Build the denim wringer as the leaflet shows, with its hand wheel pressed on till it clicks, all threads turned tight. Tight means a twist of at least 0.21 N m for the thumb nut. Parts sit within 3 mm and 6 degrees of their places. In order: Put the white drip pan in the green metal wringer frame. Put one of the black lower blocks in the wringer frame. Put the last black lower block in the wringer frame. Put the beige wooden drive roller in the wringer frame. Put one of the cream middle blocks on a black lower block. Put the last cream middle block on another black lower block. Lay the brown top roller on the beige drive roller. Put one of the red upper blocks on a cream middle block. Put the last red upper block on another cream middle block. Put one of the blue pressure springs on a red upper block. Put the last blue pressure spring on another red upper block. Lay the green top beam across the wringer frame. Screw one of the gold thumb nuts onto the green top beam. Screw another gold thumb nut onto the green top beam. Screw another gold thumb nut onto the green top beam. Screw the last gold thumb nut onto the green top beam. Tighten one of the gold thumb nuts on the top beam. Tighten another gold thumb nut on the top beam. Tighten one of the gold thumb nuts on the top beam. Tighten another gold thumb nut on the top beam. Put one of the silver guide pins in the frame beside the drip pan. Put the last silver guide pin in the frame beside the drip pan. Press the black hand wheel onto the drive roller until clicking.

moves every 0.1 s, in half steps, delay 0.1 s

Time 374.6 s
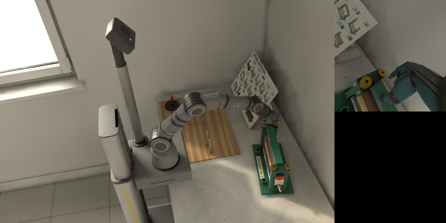C543 R591831565500600500596500529028t513512605i513567605m506537562e496758535

B512509499
R494496494
hold
hold
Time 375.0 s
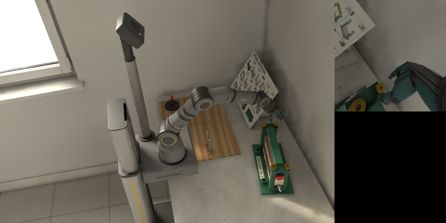C543 R597831571499600500596500528028t513512605i513567605m506537562e502758540

hold
hold
hold
R502514500t500504500i500497500
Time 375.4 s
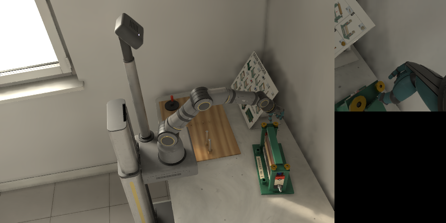C543 R597831571500600500596500528028t513512605i513567605m506537562e502758540

R504530502t500505500i500495500
R504542504t500505500i500495500
R504544504t500505500i500495500
R502532502t500504500i500495500
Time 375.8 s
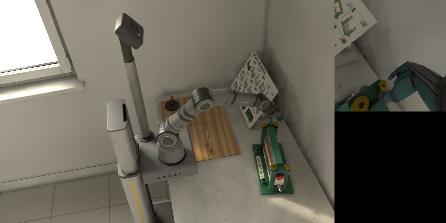C543 R597836571500600500596500528021t513516605i513562605m506537562e503759540

Rt500504500i500495500
Rt500504500i500495500
Rt500504500i500495500
Rt500505500i500501500
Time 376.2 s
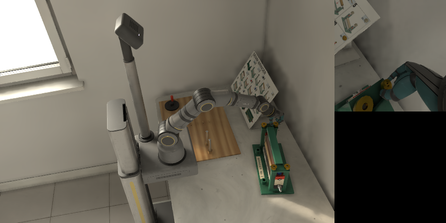C543 R597839571500600500596500528014t513521605i513558605m506537562e504760541

Rt499501500i500498500
Rt501516495i503482494m500499499
Rt503531487i506467485m500500497
Rt505540477i508459475
R500498500500502500500m500500497
R500500500500512500500t505540477i509460475m500500497
R502498500500520500500
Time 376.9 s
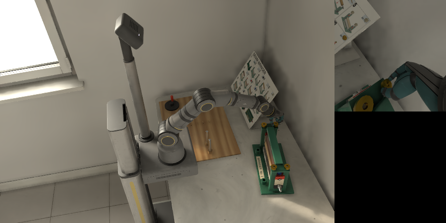C543 R597839571500600500596500528009t514524604i513556605m506537559e504760541

R502498500500520500500m500500497
hold
hold
Rm500500498
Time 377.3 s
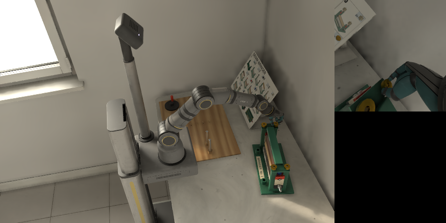C543 R597839571500600500598500519009t512524604i513556605m506537555e504760544

hold
hold
R502498498500510500500m500501499
R502498498500520500500
R502498498500528500500
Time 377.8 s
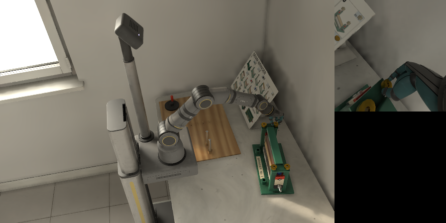C543 R597839571500600500598500518009t512524604i513556605m506537553e503760545

R502498498500530500500
R502498496500532500500
R502498496500532500500t510539477
R502498494500532500500
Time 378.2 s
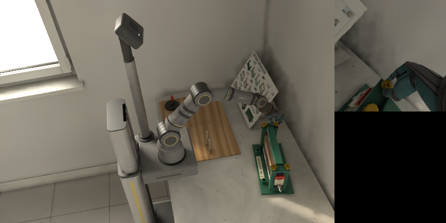C543 R597839572499600501600500502009t508525604i513555605m506538553e502759551

R500498494500532500500t513539477
R500498494498534500500
R500498494498532500500
R500498494498528500500
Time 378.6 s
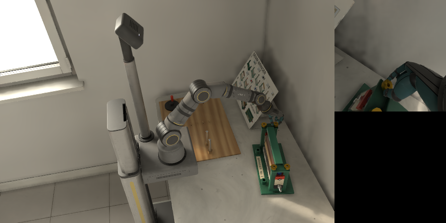C543 R597839572500600501599500485009t506525603i514555605m506538553e501760556

R500498494500520500500t517539477i507461476
R500498492500516500500
R500498492500514500500
R500498498500498500500t519540476
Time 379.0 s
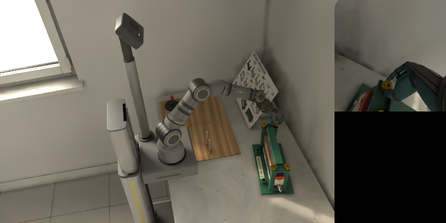C543 R598839572500600501596500473008t504525603i515555605m506538553e501761560

hold
Rt520540475
hold
Rt521540475i507462477
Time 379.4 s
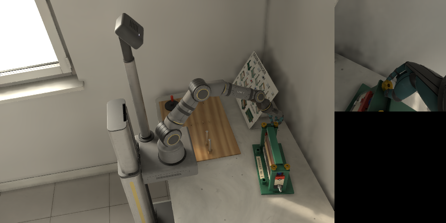C543 R598839572500600501597500475008t504525603i515554605m506538553e501761560

R498498494500504500500
R498498490500508502500
R498498488498514502500
R500498498500500500500
hold
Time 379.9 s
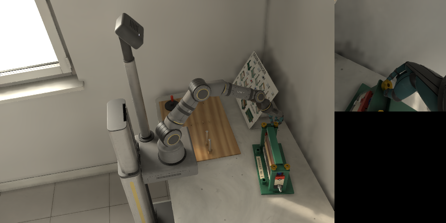C543 R598839572500600501596500473009t506525603i515555605m506538553e501761560

Rt521541474i508462477
hold
hold
Rt520541475i508463478
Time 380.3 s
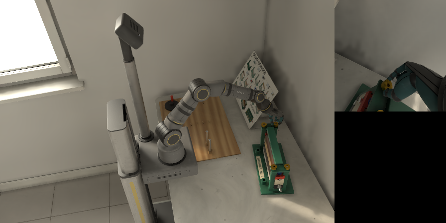C543 R598839572501600501597500475009t506525604i514555605m506538553e501761559

Rt511521493i502480493
R500496498t500499500i501500500
R498494498i500501500
R498494498t501499500i500502500
R498490498t501499500
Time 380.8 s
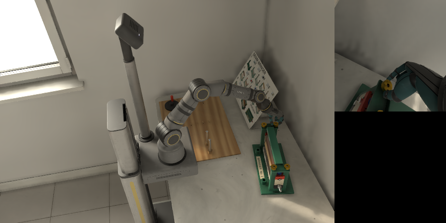C543 R598839572500600501597500475013t505522604i514557605m506538553e501761559

R500484498t501497500i500502500
R500472498t504489500i500509500m500499504
R500462498500498500500t505489500i499513499m500498506
R498462498500490500500t505492500i499509499m500499506
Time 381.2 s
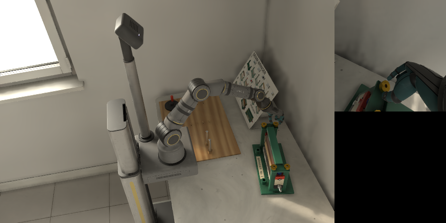C543 R597836572500600501597500474021t508516604i514563606m506537555e500760559

R494468498500478500500t503497501i499502500m499500505
R488476496500464500500i499497500m499500504
R480480493500452500500t501501500
R474484495500446500500t501501500
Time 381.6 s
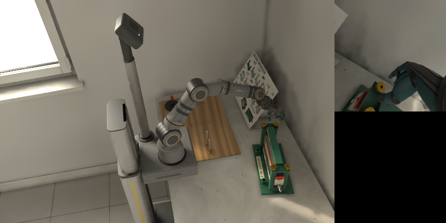C543 R596831572500600501599500487028t512511605i513568605m505536561e498757556

R470488497500442500500
R470494501500442500500
R468498503500442500500
R466504503500442500500
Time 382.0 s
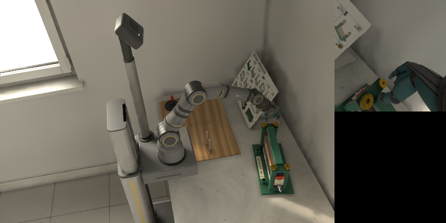C543 R592830571500600501598500518027t512512605i512567605m505536562e496754546

R464508503500440500500
R464514503500440500500
R466518501500442500500
R472520499500450500500
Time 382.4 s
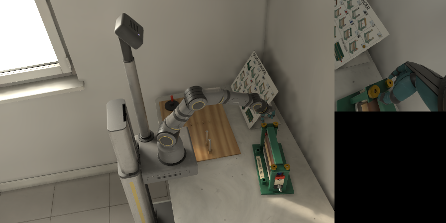C543 R587831572500600500589500545027t513512605i512567605m505536562e495753537

R480518497500460500500
R490514498
R496508498500488500500
R498502500
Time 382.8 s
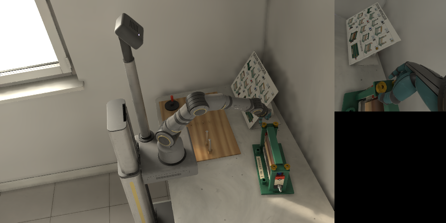C543 R583834572500600500575500566027t513512605i512567605m505536562e497755530

hold
hold
hold
R502510498t500505500i500495500
R502520498
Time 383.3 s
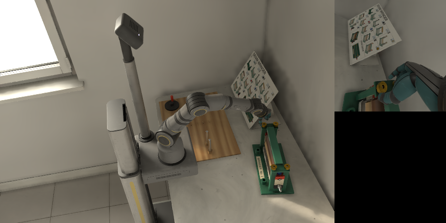C543 R582834572500600500575500566027t513512605i512566605m505536562e497755529

R500528498i500495500
R500528500t500504500i500496500
R500520500t500504500i500496500
Rt500504500i500496500
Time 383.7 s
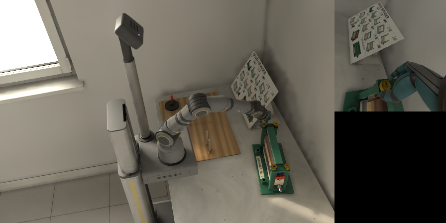C543 R582838572500600500575500566018t513517605i513561605m505536562e498757529

Rt500505500i500496500
Rt500505500i500496500
Rt501507499i501493499
Rt502523492i503477492m500500498
Rt504537481i506465481m500500497
Rt505540477i508462477
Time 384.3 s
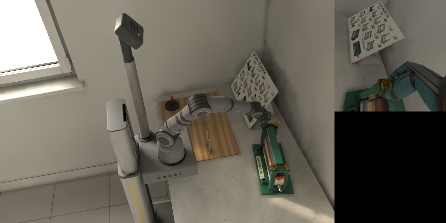C543 R583839572500600500575500566012t513522605i512557605m505536562e499757529

Rt506541477i508461476m500500497
R496498504500500502500t508538479i508462477
R496498506500510502500m500500497
R496498506500520502500
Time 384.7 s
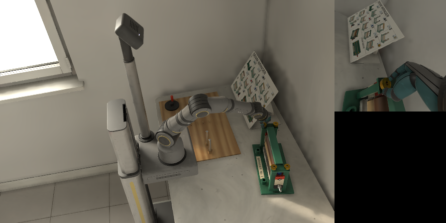C543 R583839571500600500575500566007t510526603i513556604m505536558e499757529

R496498506500520500500
Rt510537478m500500498
R498498504
hold
